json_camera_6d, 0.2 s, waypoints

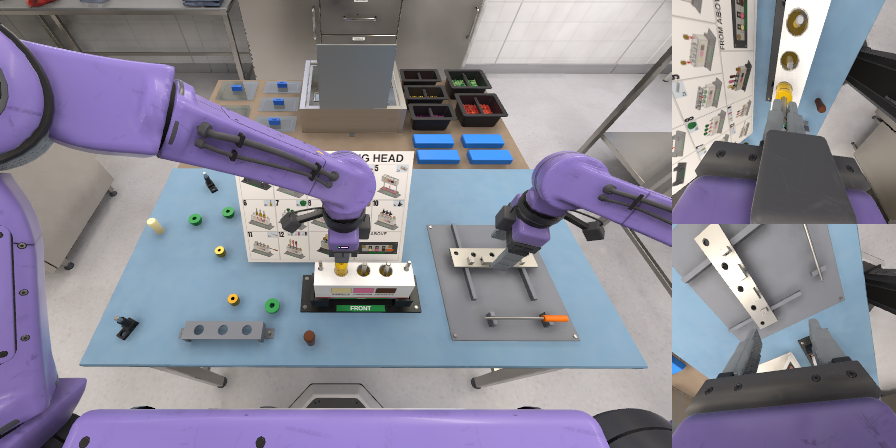R 346 53 592, 0 57 82, -30 78 -55, 67. L 12 60 568, 0 57 82, 0 82 -57, 9. Base. Head 0 55. Camera 693, 0 -58 -82
{"right": {"position": [0.346, 0.053, 0.592], "rotation": [0.953, 0.250, -0.173, -0.304, 0.780, -0.548], "gripper": 0.067}, "left": {"position": [0.012, 0.060, 0.568], "rotation": [1.000, 0.005, 0.001, -0.004, 0.819, -0.574], "gripper": 0.009}, "base": [0.000, 0.000, 0.000], "head": [0.001, 0.958]}

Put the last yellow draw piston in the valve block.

{"right": {"position": [0.346, 0.053, 0.592], "rotation": [0.953, 0.246, -0.177, -0.304, 0.780, -0.547], "gripper": 0.067}, "left": {"position": [0.012, 0.093, 0.615], "rotation": [1.000, 0.009, -0.010, -0.013, 0.819, -0.574], "gripper": 0.000}, "base": [0.000, 0.000, 0.000], "head": [0.001, 0.955]}
